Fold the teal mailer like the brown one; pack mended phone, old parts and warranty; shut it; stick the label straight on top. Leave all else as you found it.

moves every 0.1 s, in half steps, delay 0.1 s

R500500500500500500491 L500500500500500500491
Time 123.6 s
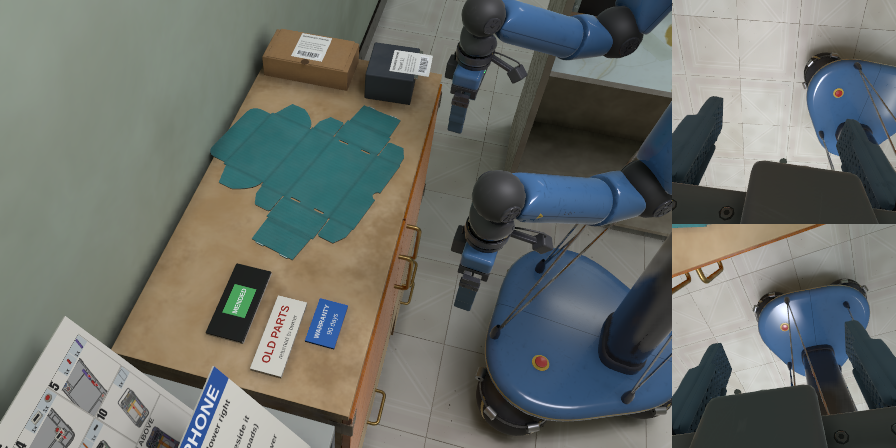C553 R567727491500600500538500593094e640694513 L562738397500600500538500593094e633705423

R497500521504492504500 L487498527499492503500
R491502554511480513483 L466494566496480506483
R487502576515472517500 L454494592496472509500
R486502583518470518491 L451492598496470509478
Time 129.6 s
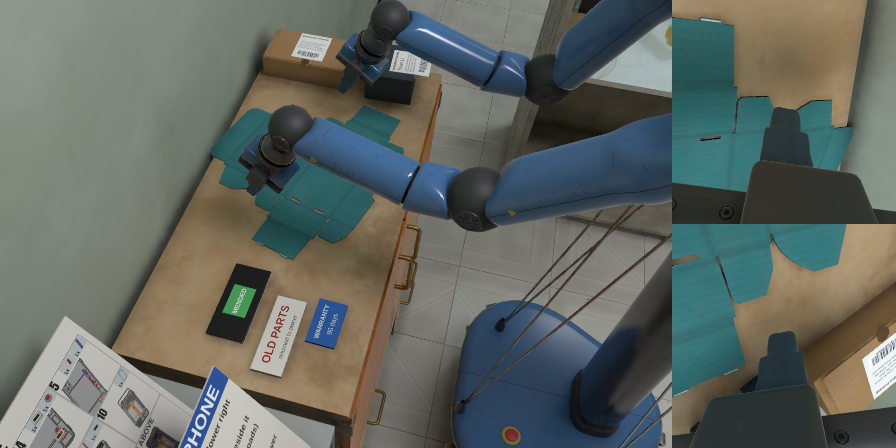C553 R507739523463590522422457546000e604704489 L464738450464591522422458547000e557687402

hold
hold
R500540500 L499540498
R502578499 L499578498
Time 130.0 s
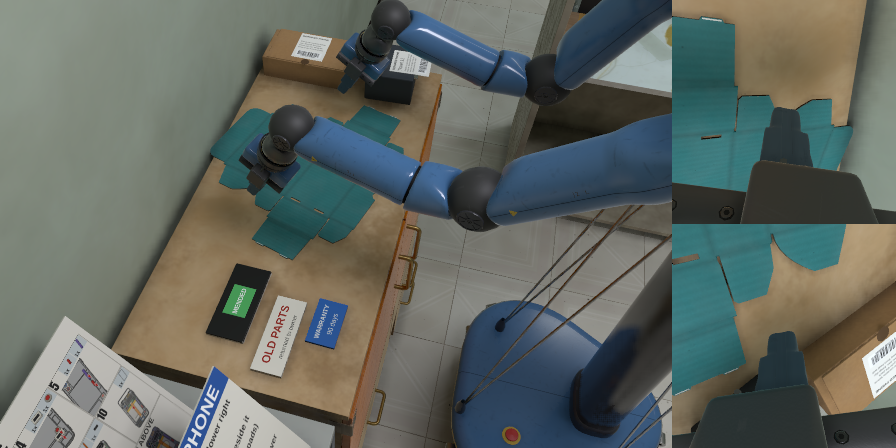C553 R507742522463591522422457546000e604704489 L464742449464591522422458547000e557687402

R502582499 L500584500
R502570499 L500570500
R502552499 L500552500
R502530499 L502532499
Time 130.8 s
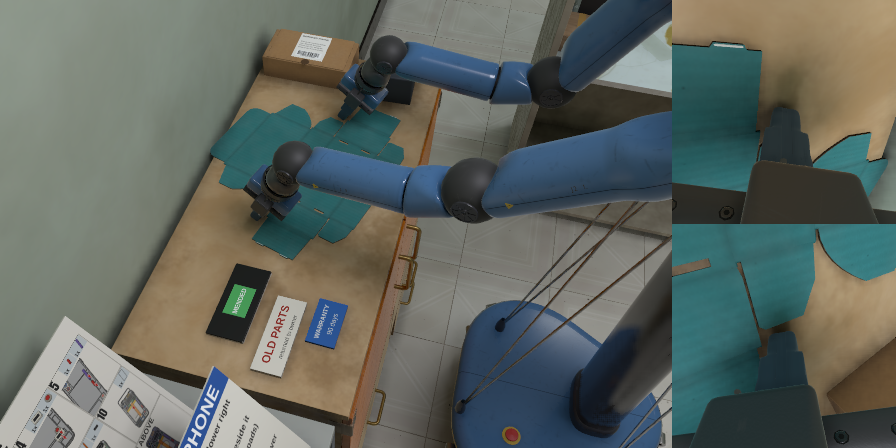C553 R507758522463590522423457546000e606705489 L464758450463590522422457546000e554684404

R516502487 L520502486499498498500
R522500482499496498500 L530500476499496498500
R525500479499494498500 L538500470499494498500
R525500474499492498500 L546502461499492498500
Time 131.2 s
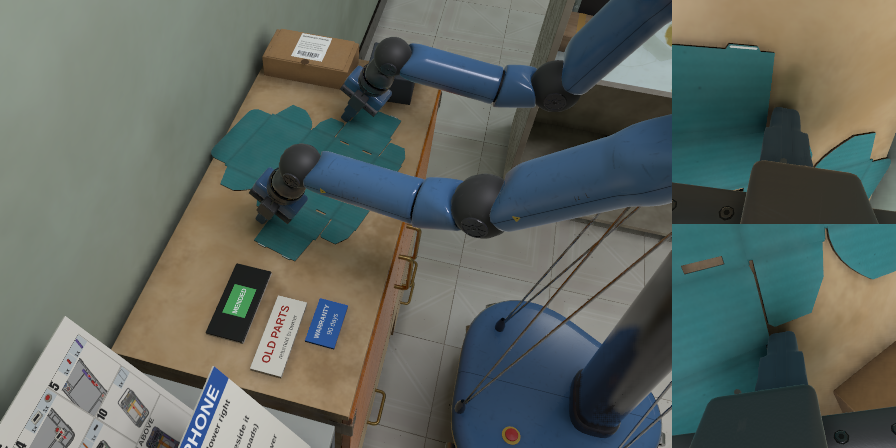C553 R511758520463590521421457544000e610707487 L469758446463590521421457544000e562692399

R526502471499490498500 L550502457499492498500
R526502471499490498500 L554504455499490498500
R525502470499490498500 L554506455499490498500
R525502470499490498500 L554506455499490498500
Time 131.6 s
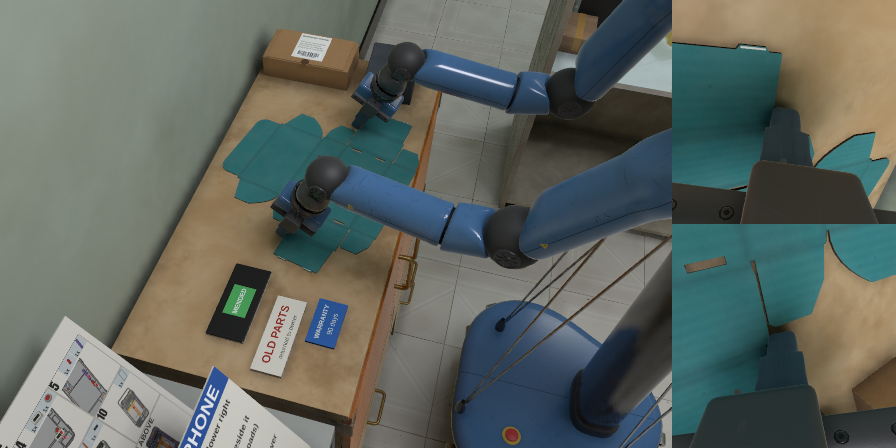C553 R516758513462591518418457539000e617709485 L480758437461590519419456538000e575702392

R525502470500490500500 L554506455496490497500
R527502469500490500500 L555506454496490497500
R527502469499490498500 L556506456498490496500
R523502470499492498500 L555506457499490498500
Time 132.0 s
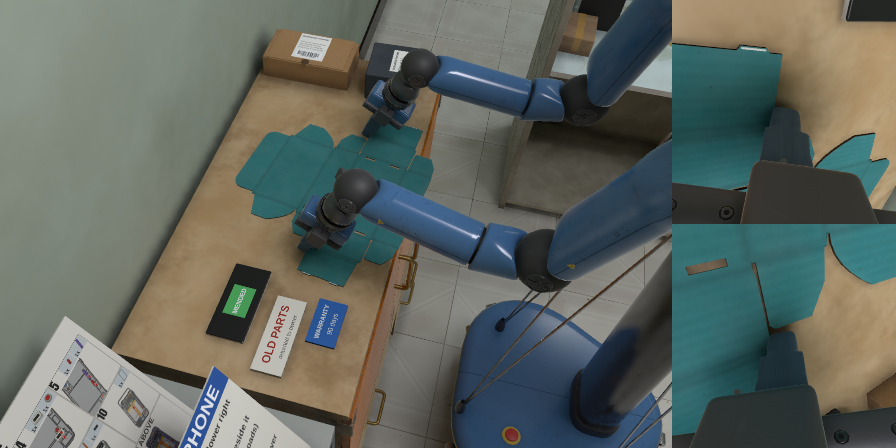C553 R522758506460591515415458532000e623711482 L491758428460590516416457532000e587708386

R521502471500492500500 L551506459499490498500
R522502473500492500500 L548506462498490496500
R521502474499492498500 L545506464498492496500
R514502479499494498500 L537506470499494498500
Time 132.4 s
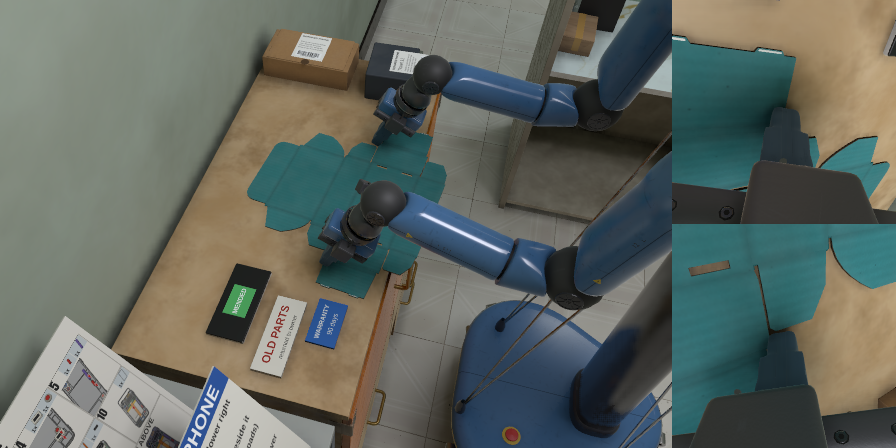C553 R527758501459590513414457527000e629712481 L501758420459590513414457527000e598711382

R511502486500494500500 L529506477499494498500
R509500487 L526506480
R509500487500496500500 L524506481498496496500
R505500493 L516506487
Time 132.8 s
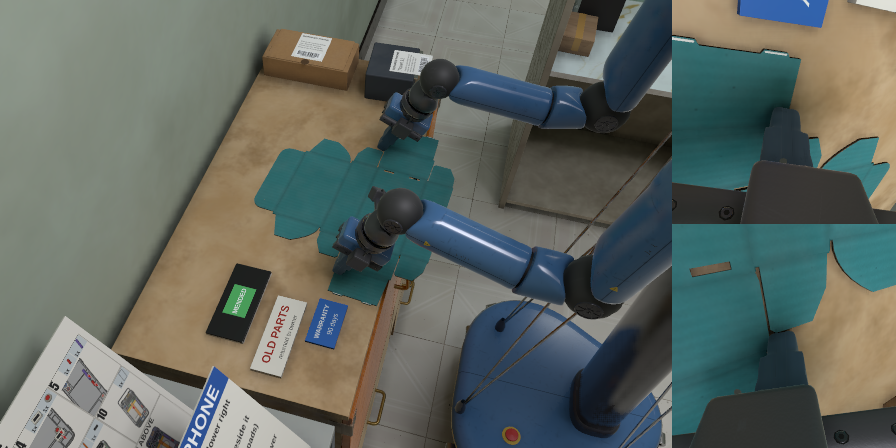C553 R529758498459590511413457524000e632712480 L506758416459590512413457524000e604712379

L510506493
hold
hold
L513506494
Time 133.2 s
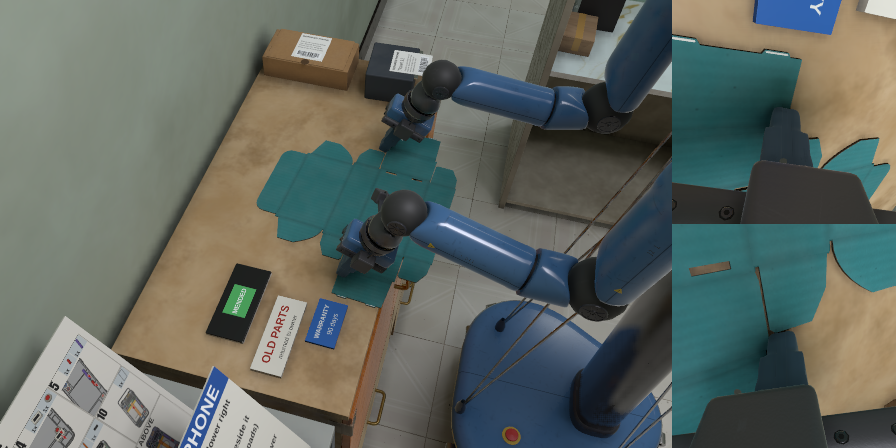C553 R529758497459590511413457524000e632712480 L506758416459590512413457524000e604712379

L522506491
L528506488
R500494500499502498500 L526500489
R504466500491506496500 L511470495504496494500
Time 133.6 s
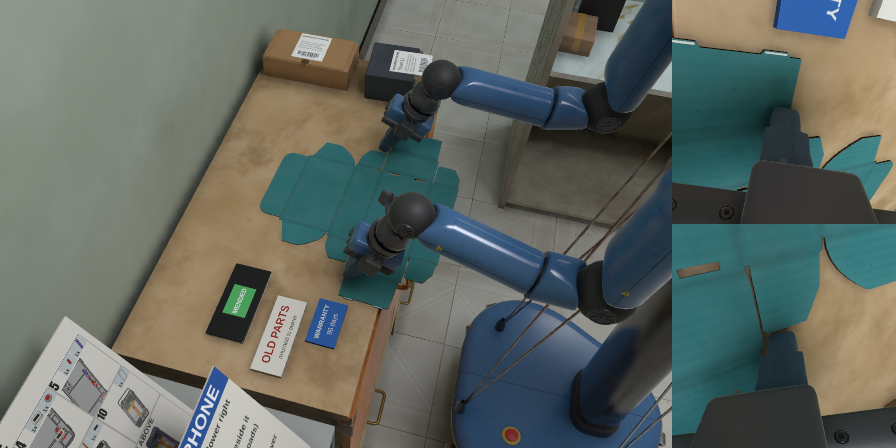C553 R529758497460591511413458525000e632712480 L511758414459591511413458524000e608713377

R510440497483512493500 L494442501510490488500
R526456494472520489500 L490450503517484480500
R540484491463528485510 L495476503522480473510
R547498490461530484509 L496490502525478470509
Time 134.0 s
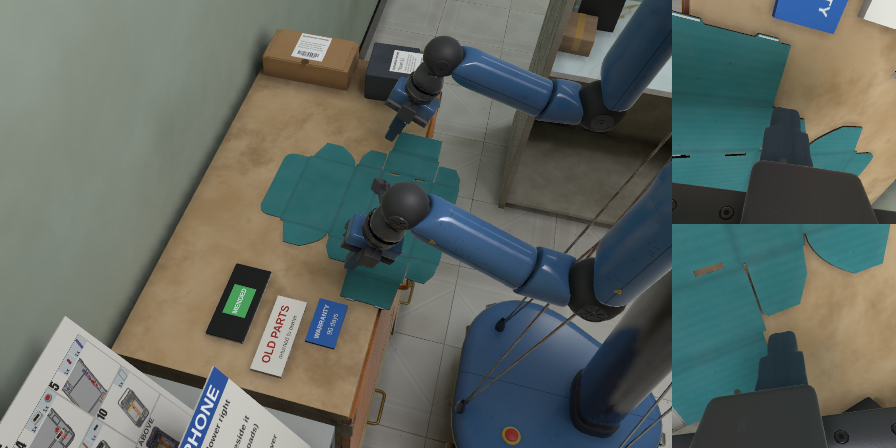C553 R535749496467595498415472545000e630712481 L510749414470594519406468509000e601712379

R548498489461530484500 L494490501527478469500
R547496487459532485500 L494490501526476471500
R547496487459532485503 L496490502526476471514
R546496488459532485500 L496490502526478471500
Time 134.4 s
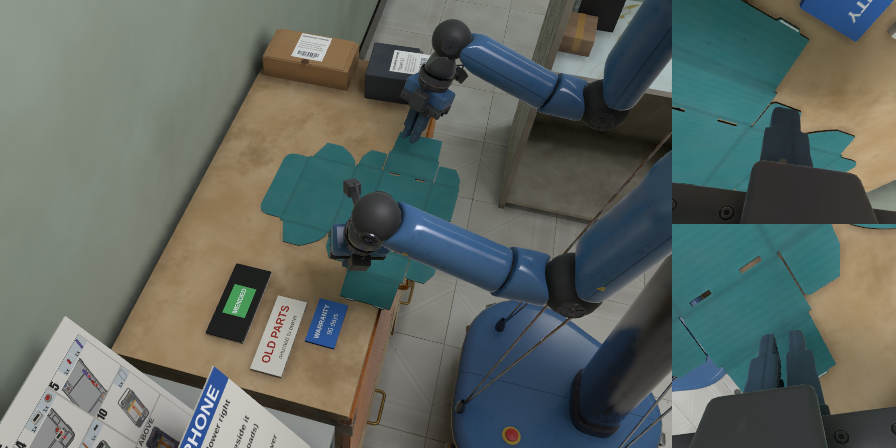C553 R546749494475594475427499569008e633712482 L509747415487593534401491487000e592710379

R544496489459532485500 L495488503526478471500
R544496489459532485500 L493490504525476470500
R544494489460532487504 L493490504525476470511
R544492489460530487500 L493488504526478471500
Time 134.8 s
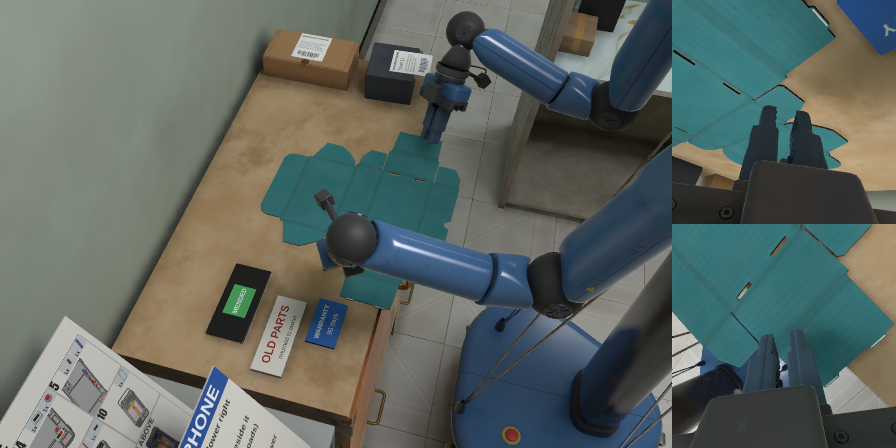C553 R555747491476584452448530580016e638713481 L507744416500586551406518470019e585708378

R544492489458530488500 L494486501526478471500
R540492491458530488500 L492486502526476471500
R539494489458530488504 L492486502524476472506
R533498490459528489500 L490486503524478472500
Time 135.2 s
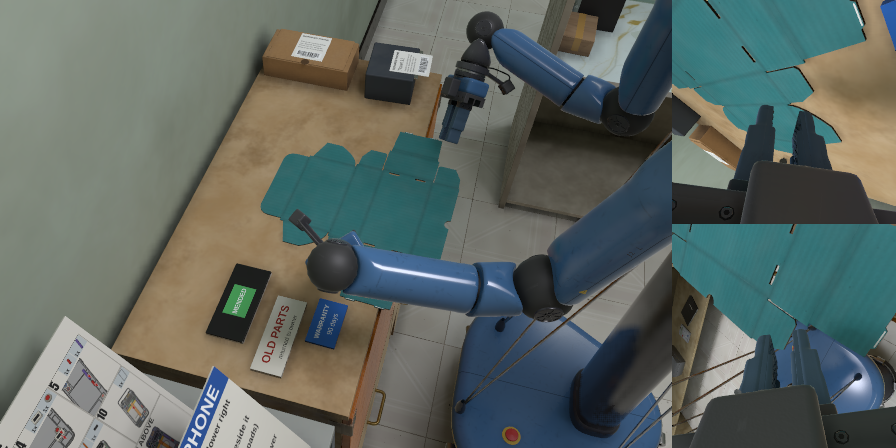C553 R565746489470568434471560575020e644713478 L505741416507573568420545461025e580706375

R526504494461526488500 L490486503526478471500
R517512494460524487500 L490490503525480470500
R509520496458520488504 L489496501521484465500
R503526496460516487500 L490508503512494461500
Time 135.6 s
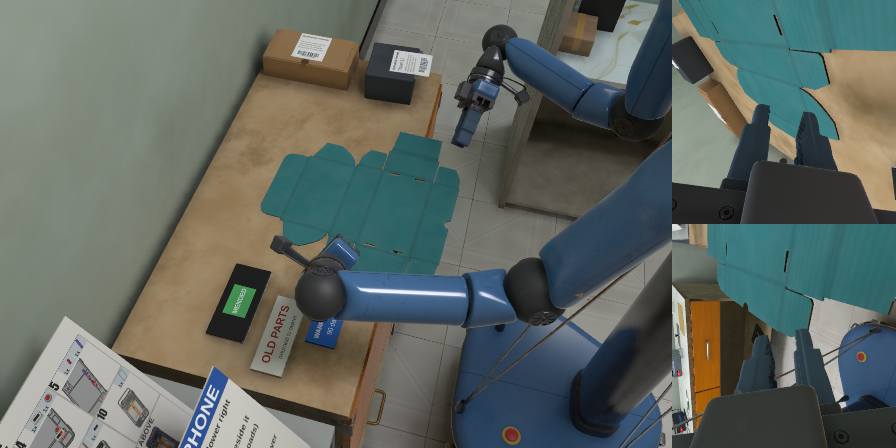C553 R569748488461548421490583555024e646713476 L503739416512557581440569460025e576704373

R499528498462512486500 L490518503504504460500
R497526499464512487500 L493522504500512464500
R497522499470514488500 L495522503495514469500
R497518499476512492500 L498518501495512476500
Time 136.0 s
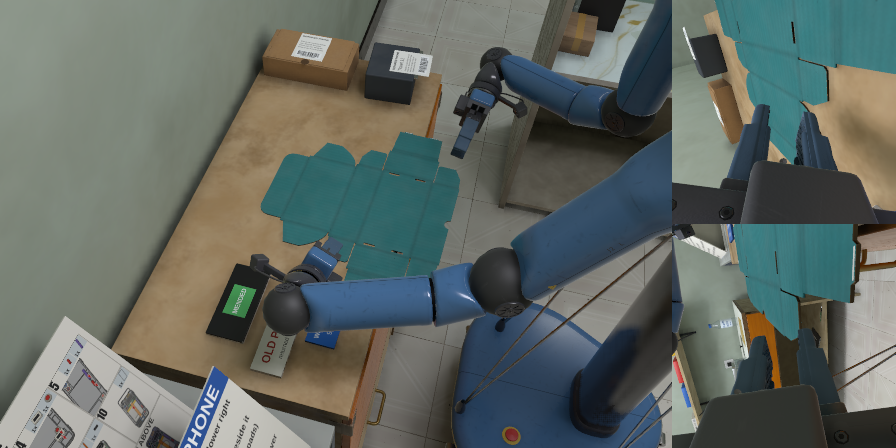C553 R568754487457529415504595530024e643713479 L501744417533550580460584464025e559694373

R500510500488506495500 L500508500498506487500
R502502499 L502502499
hold
R502500499500500500500
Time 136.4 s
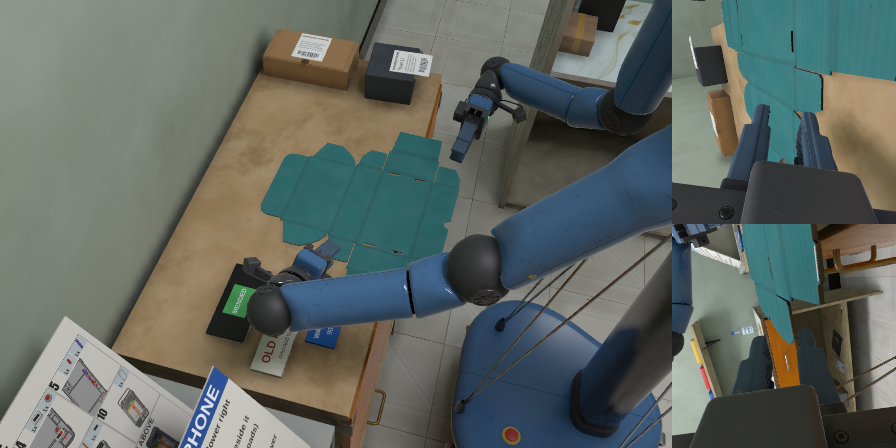C553 R568755487455525414507597525024e642713479 L501745417538548579464586465025e555690373

hold
hold
R495514476500504500500
R489526452500508500500
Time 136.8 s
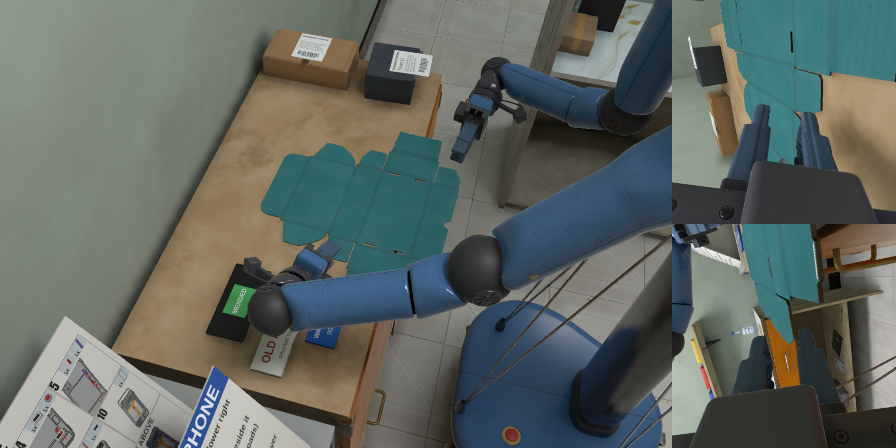C553 R568757485454525415507597525024e643713478 L501745417538548579463586465025e555691373

R487520451500506500500
R485510465
R489506483
hold
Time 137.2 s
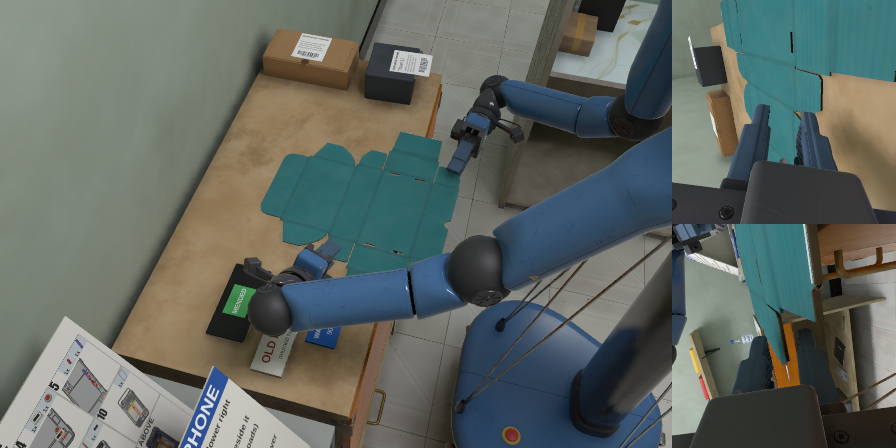C553 R565760477452525416508597525024e646713476 L501745417538548579463586465025e555691373

hold
R501498502500500500476
hold
hold
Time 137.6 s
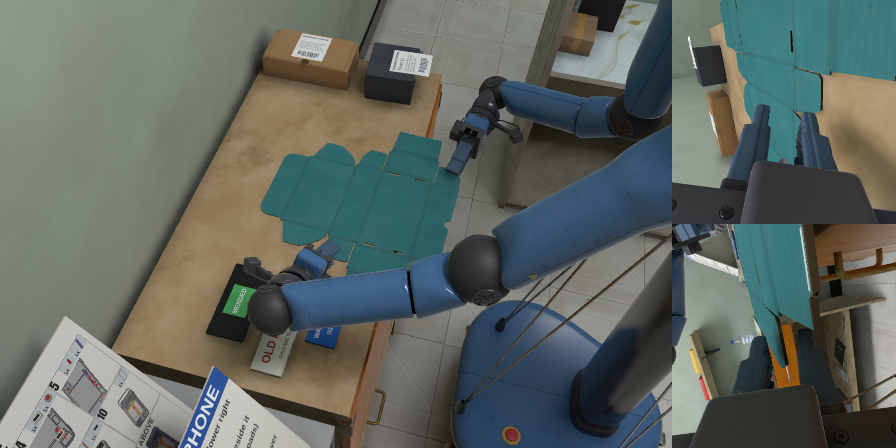C553 R565760477452525416508597524024e646713476 L501745417538548579463586465025e555691373

hold
hold
hold
R500502500501500502500
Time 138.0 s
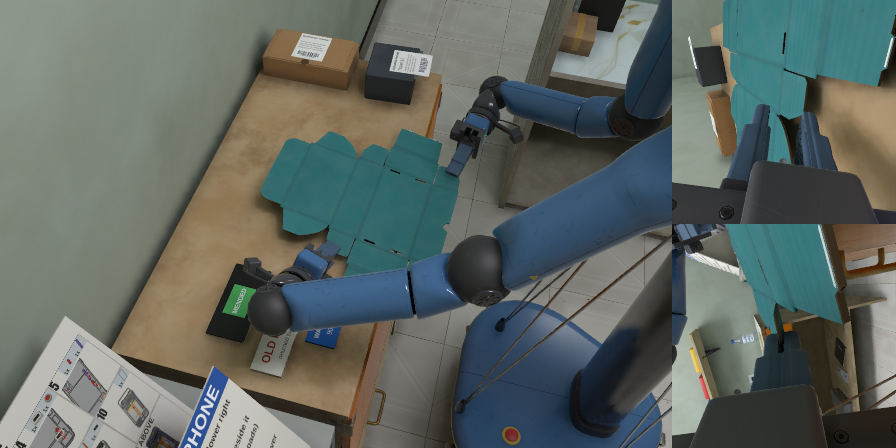C553 R565759477452525416507597524003e646713476 L501745417538548579463586465025e555691373

R500502500504502509500
R500504500506502517500
R500506500508500521500
R499510498509500522500 L502502504500502500500
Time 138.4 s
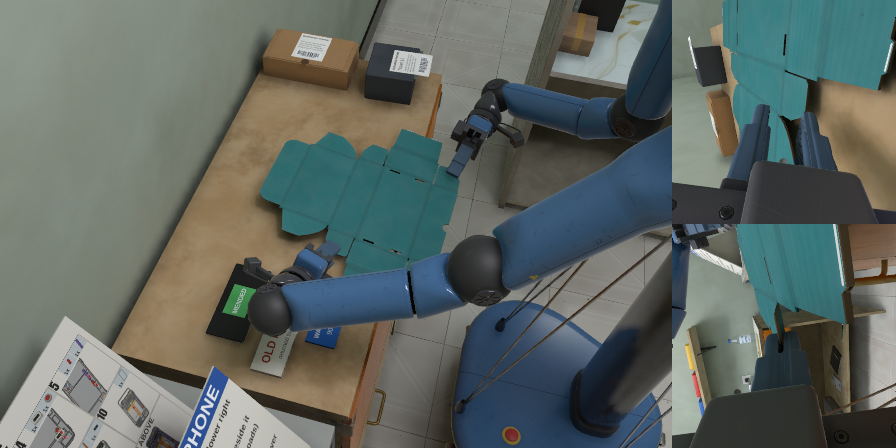C553 R565760477449521417495596528002e646713475 L501745417538548579463586465025e555691373

R499514498508500525500 L505520524500506500500
R500514500507500523500 L512536546502508499500
R499508503504500513500 L516534546502506499500
L514522533502504499500
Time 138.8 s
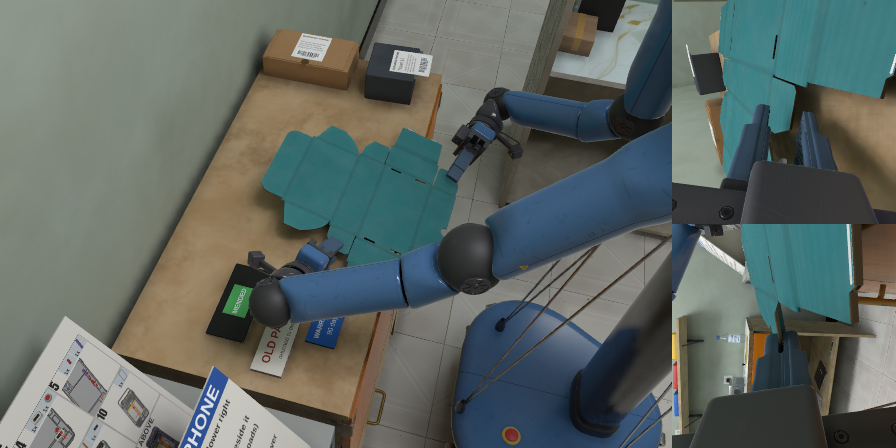C553 R565762477446517418480593532002e646713476 L503751425542547578462587467025e550686377

R500500500 L508510516
hold
hold
L501498497500498500476
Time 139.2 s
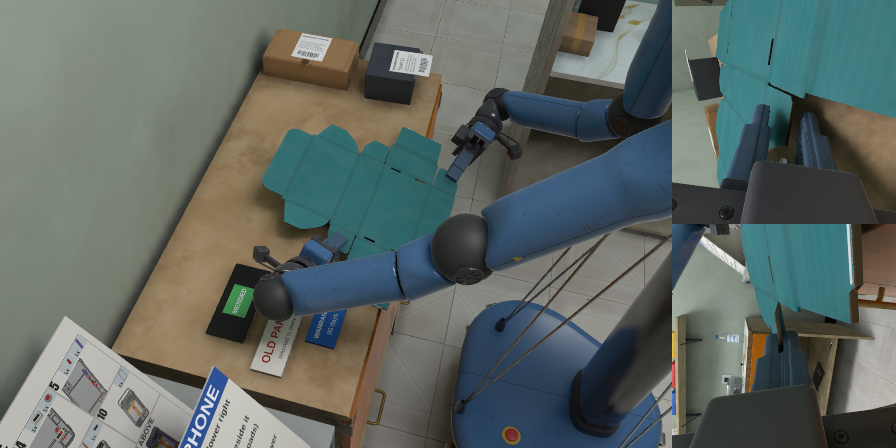C553 R565762477446517418480593532002e646713476 L504752427542547578462587468025e549685378

L500500500
hold
hold
hold
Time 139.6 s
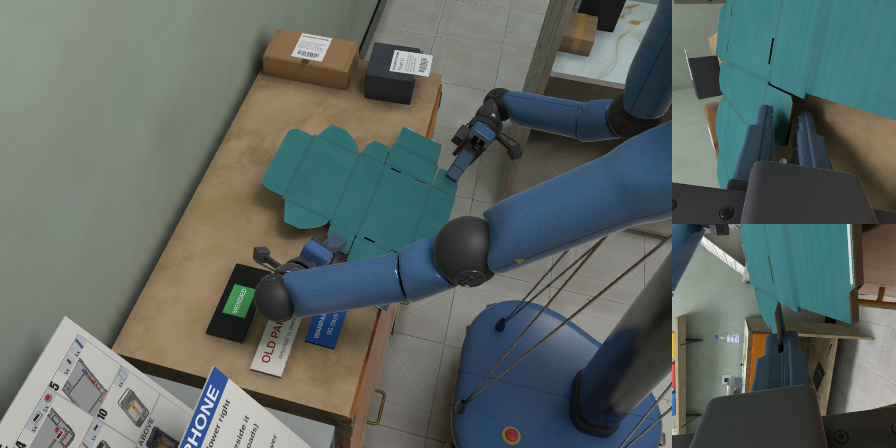C553 R565762477446517418480593532002e646713476 L504752427542547578462587468008e550686378

hold
hold
hold
R500502500501502493500 L502500499502500513500
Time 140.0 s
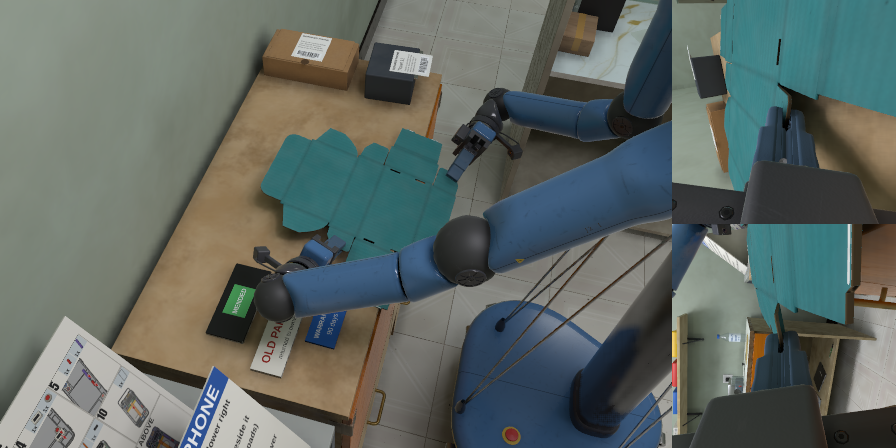C553 R565762477446516417480593531002e645713476 L505752427542546579463588469005e549685378

R500498500499502489500 L506494499503500523500
R500496500498500487500 L509492500502500526500
R500494500498500487500 L512492501504500527500
R500490500497500481500 L512496501505500533500
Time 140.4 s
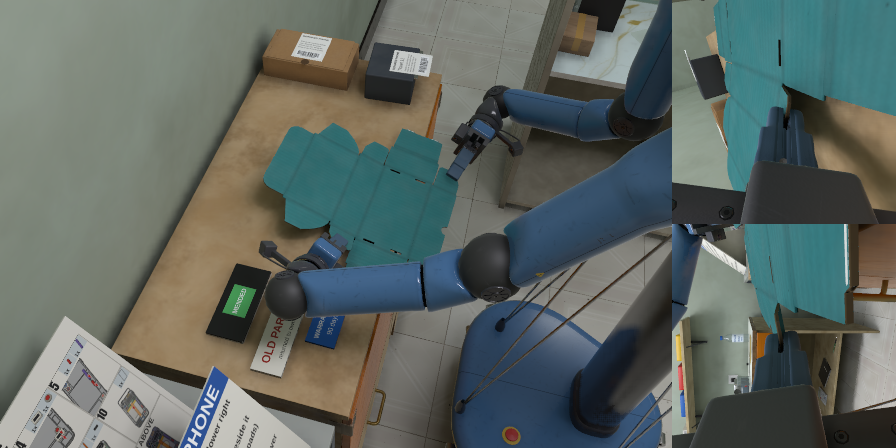C553 R565761477447519417487595530002e646713476 L506749427533549581449581471003e563697377

R498482501494500470500 L513506498511500544500
R498478501491500469500 L516512496516502555500
R496484500494498479500 L519510493518502558500
R494492501 L521506492516502559500
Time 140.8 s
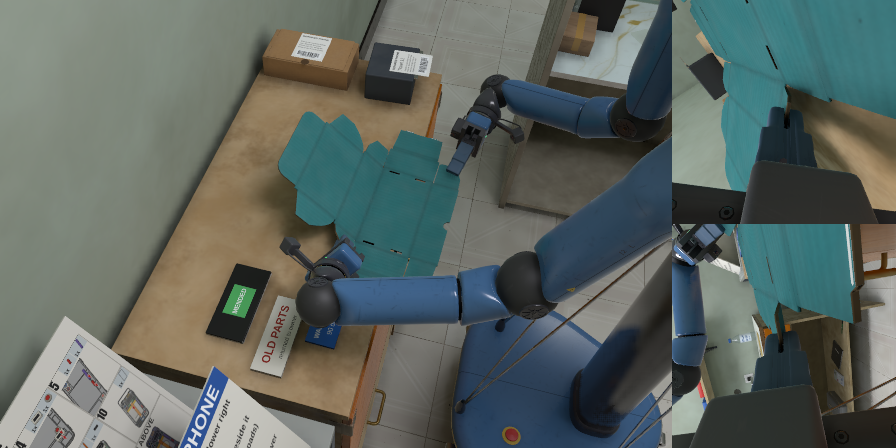C553 R565757477453525416507597525002e646713475 L509750426513548587423560478003e579706375

R493496504499496498500 L522502491517502561500
R493498504500496500500 L520500490518506558500
L514502493518518554500
R497500499 L509504496516528550500
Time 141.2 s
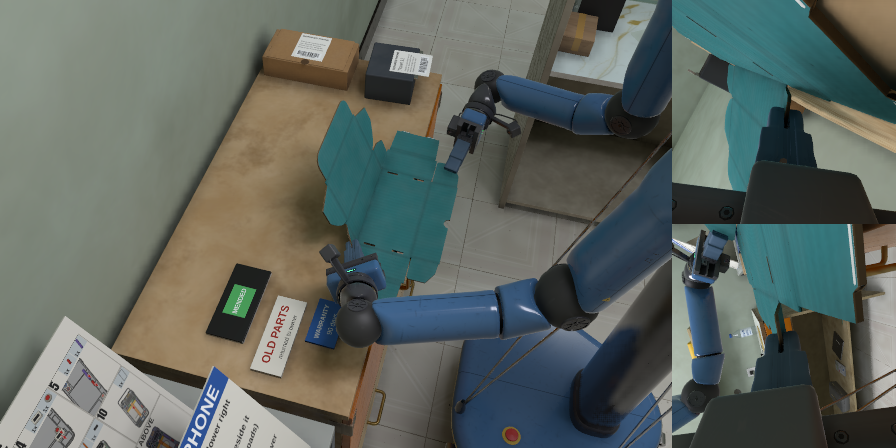C553 R564757478455526414507596525002e644713477 L513750424499537593404525489003e591710373

L507506496515534548500
L505506497513538545500
L504504498510542542500
L503502501505544542500
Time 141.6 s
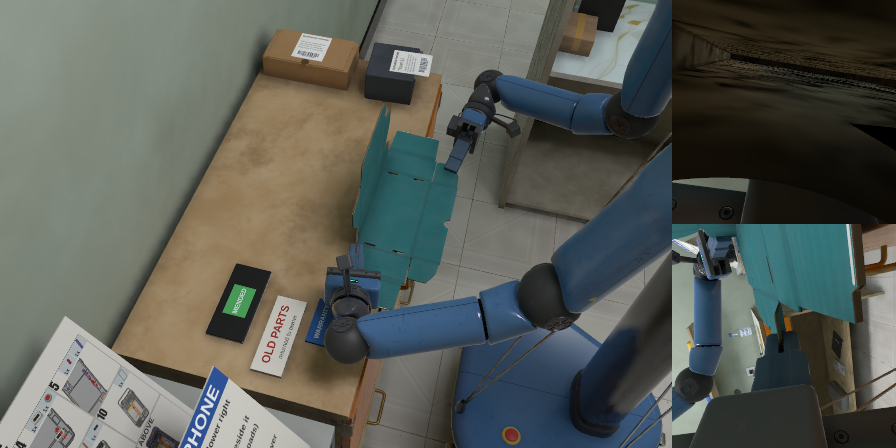C553 R564757478456526414507596526002e644713477 L513751423514527595402490517002e579706372

L504502503500542545500
L507502501499536547500
L512502501499528552500
L514504502499524556500
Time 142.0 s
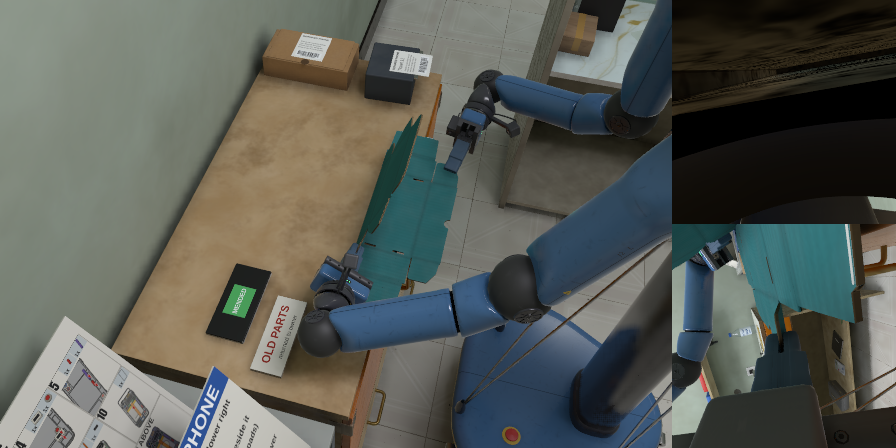C553 R564757478456526414507596526002e644713477 L514751423527533590419456540002e573703373

L514504502497524557500
L513504504495522556500
L513504504492522555500
L513506504489520555500
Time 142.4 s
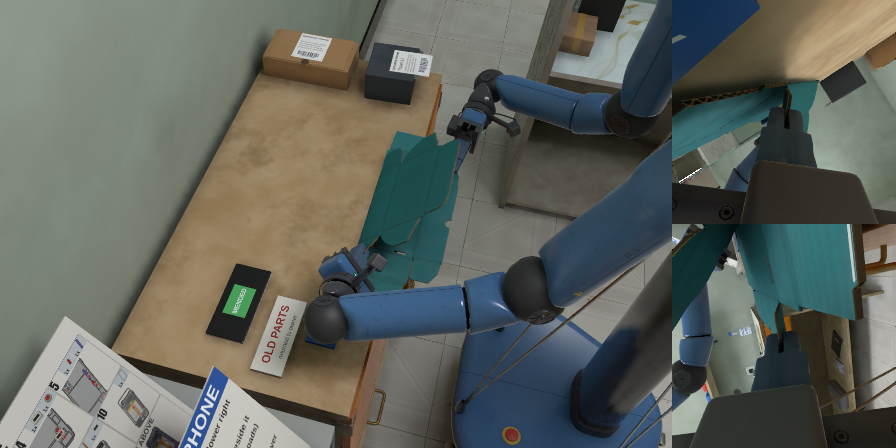C553 R564757478456526414507596526002e644713477 L516751423524547585453429553002e579706374

L514506506488518555500
R495500498497502499500 L513510504488510539500
R495498498495502494500 L507512505498498496500
R495496498494502487500 L501512506505490462500
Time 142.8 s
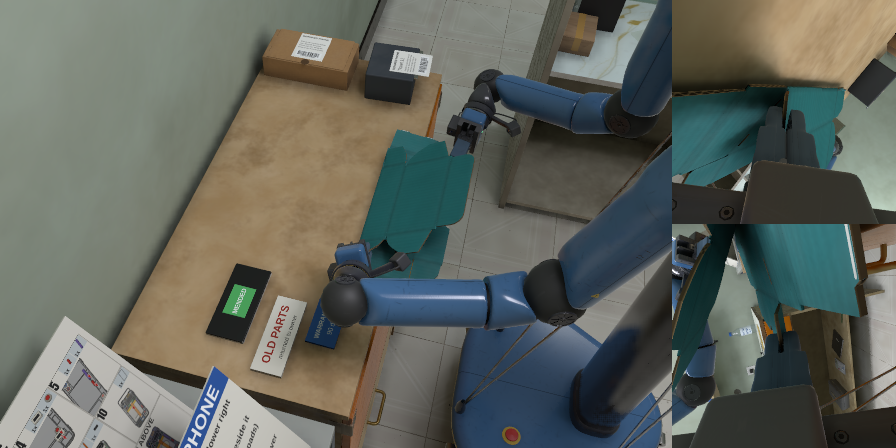C553 R564757478456526414509597524002e644713478 L517751423518555582471424557004e585708375

R492496497493502486500 L497508504508486449500
R493496499492502484500 L495504503507484447500
R493494499487504475500 L495500503504484446500
R493494499480506465500 L497498504502484445500
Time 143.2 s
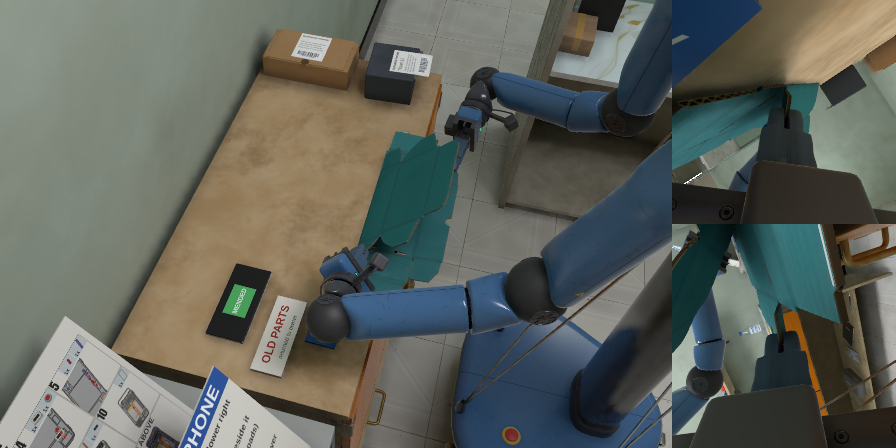C553 R563756478460526412523596518002e642713479 L514752423525541587436439547002e576705374

R494492501476508456500 L497498504500482446500
R492492502471510452500 L497498504500480446500
R491494500469514451500 L499498503498476452500
R493496499467520452500 L501498502499472458500
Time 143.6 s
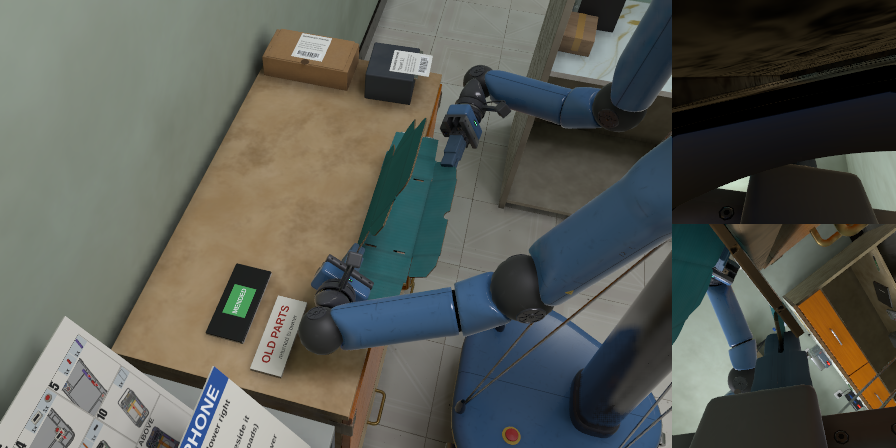C553 R562754479463520409554584496002e639713482 L513751423524532591411469534002e573703373

R496496500466524454500 L504498503498470461500
R496496500466524454500 L504496503496470462500
R494498501468524454500 L502498504495472464500
R493498499472524454500 L499498503495478464500
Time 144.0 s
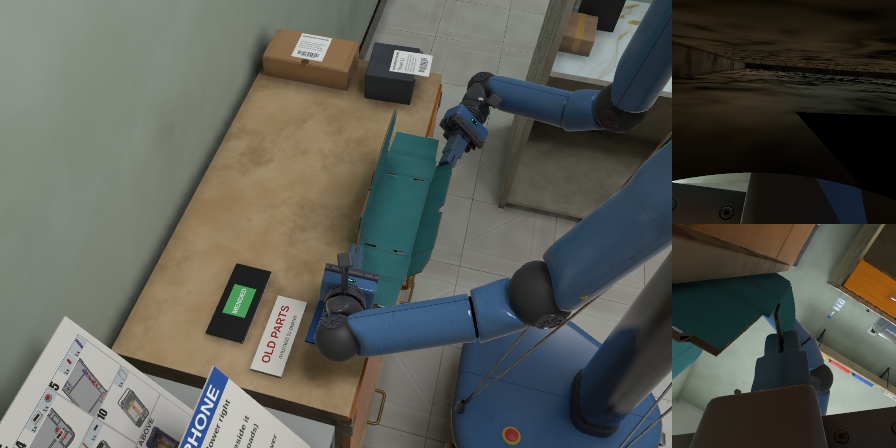C553 R561753479454511412575557467002e641713481 L513751423511530595401496513002e582707372

R491496500476526452500 L497498504494486465500
R491496500478526448500 L496498504493490468500
R491496500478524448500 L493498504493492468500
R490496498480522447500 L495498503493494472500
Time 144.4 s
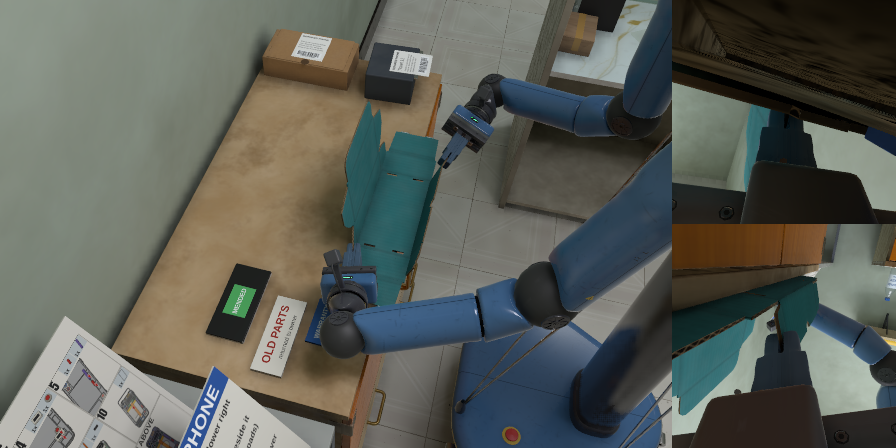C553 R559751479443515419582520446002e646713475 L512751424511534593402521504002e581707373

R488498499484516445500 L497496504495496480500
R487498502485512443500 L499498503499498489500
R486498503485508443500
R484500504485506443500
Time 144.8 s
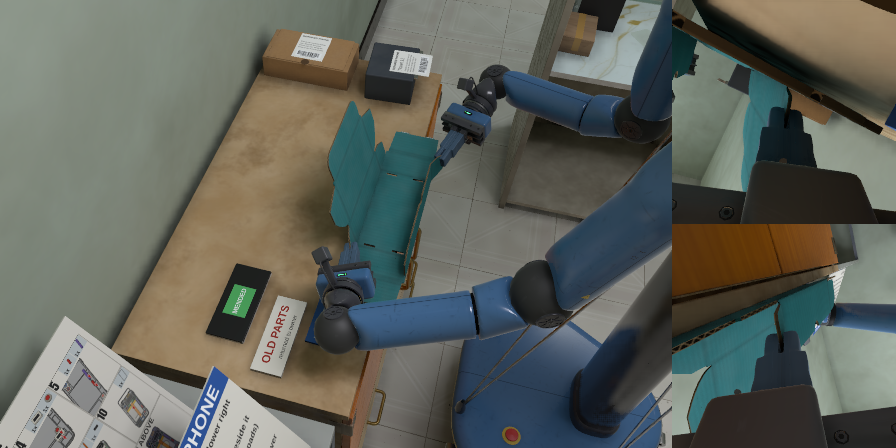C553 R557750479445529422576479438002e648713475 L511751424512536593404529501002e580706373

R484504504485502443500
R484506504485502443500
R484508504486502440500
R486508503486502440500
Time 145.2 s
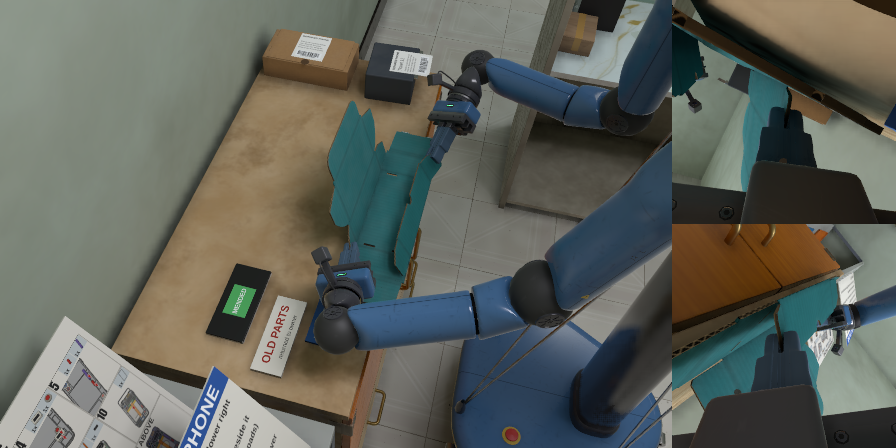C553 R553751480459541418557442442002e640713481 L511751424512535593404529501002e580706373

R486510503487502442500
R490508503492502462500
R501504497504500504500
R511502495513498538500
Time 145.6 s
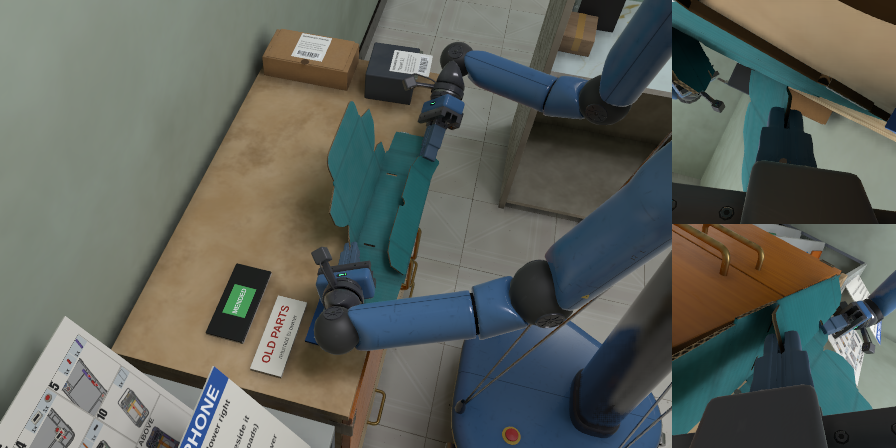C553 R551751481468544416544429445003e635712485 L511751424512535593404529501002e580706373

R517500494513498552500
R517498494513496556500
R516500496512494559500
R514502497512492559500
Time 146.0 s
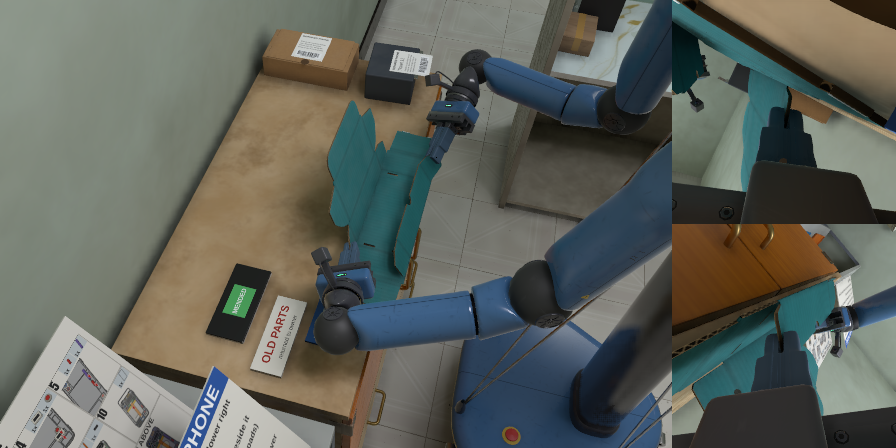C553 R555751480454535419570459442002e643713479 L511751424512535593404529501002e580706373

R514502497511490557500
R513504498513488556500
R512504496514484555500
R510506497514482555500
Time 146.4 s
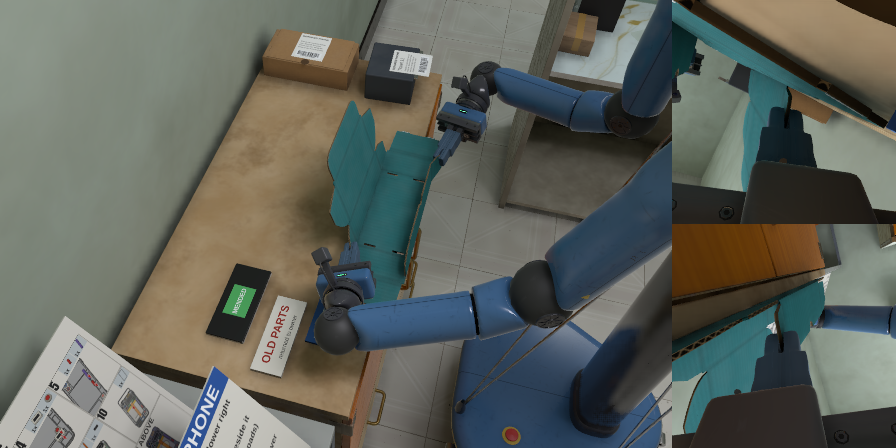C553 R558751479450523417585498448002e644713478 L511751424512535593404530501002e580706373

R511506499516482555500
R508506498514484546500
R504504498506492526500
hold
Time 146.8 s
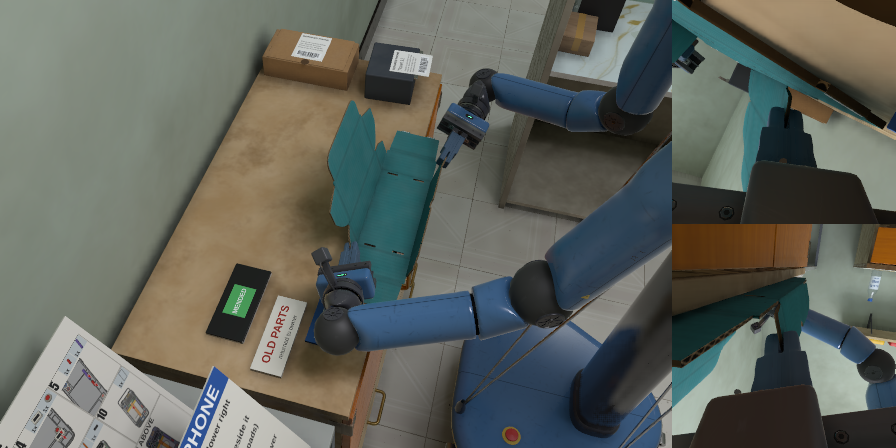C553 R559752479452515413586530458002e642713480 L511751424512535593405530502002e580706373

hold
R500500500500500500500
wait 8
R500500500500500500520 L501500502499500498520
hold
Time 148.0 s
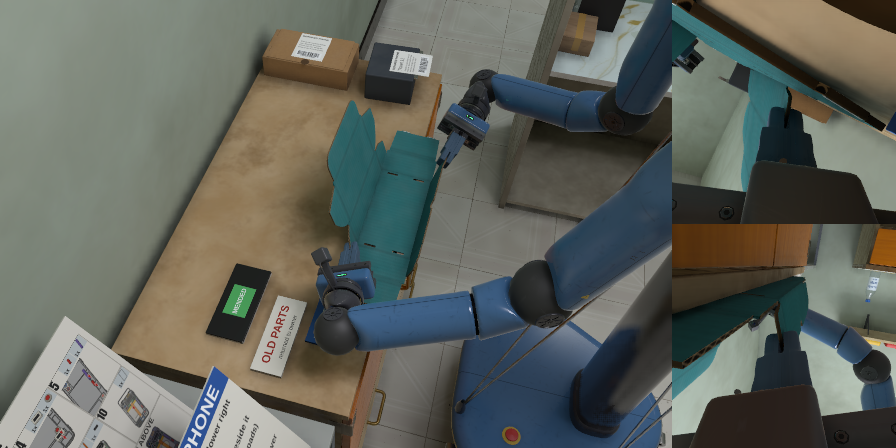C553 R560752479452515413586531458002e642713480 L511751424512535593405530501002e580706373

hold
hold
L500500500
hold
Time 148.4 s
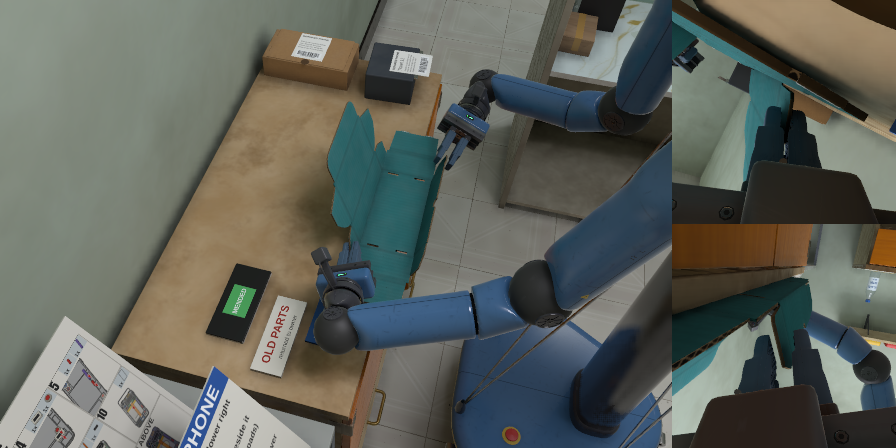C553 R559752479452515413586531458022e642713480 L512751424513535593405531501021e580706373

hold
hold
R507496514 L498494487
R521492541500498500500 L495486462
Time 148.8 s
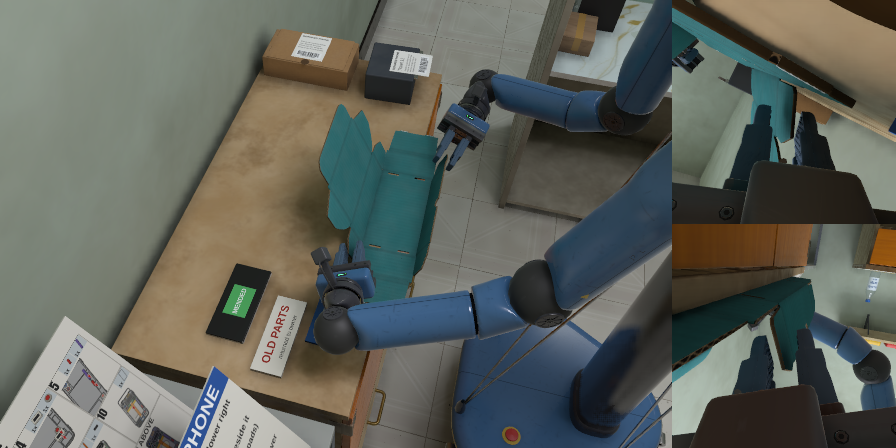C553 R560752479452515413586530458022e642713480 L511751424513535593405531501022e580706373

R522488547506494508500 L498482452499502507500
R506482526521486519500 L506484459497508517500
R492478506531480527491 L515488472497516526493
R485478496535480529500 L521492485498520532500
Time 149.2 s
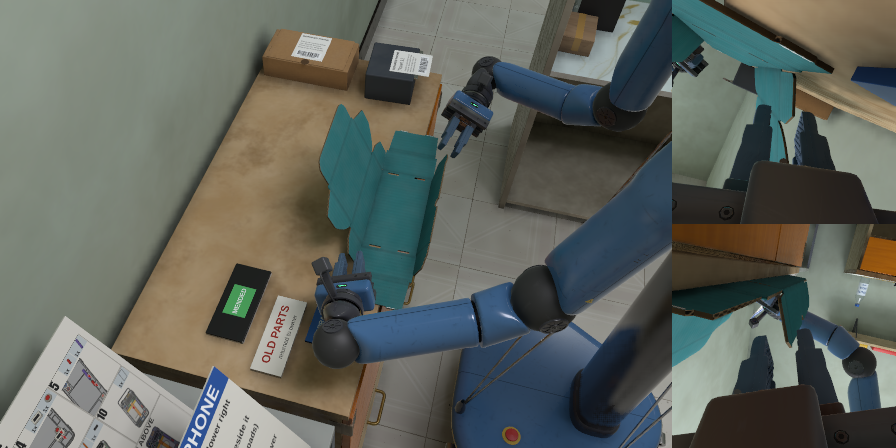C553 R562749487457520412585543468022e639713483 L512747415513537592403522505022e582707370

R484480495535480529500 L525496492497520535500
R484480495535480529500 L525496492497520535500
R482478496535480529495 L525496492496520533495
R481478494535480529500 L523496493496520536500
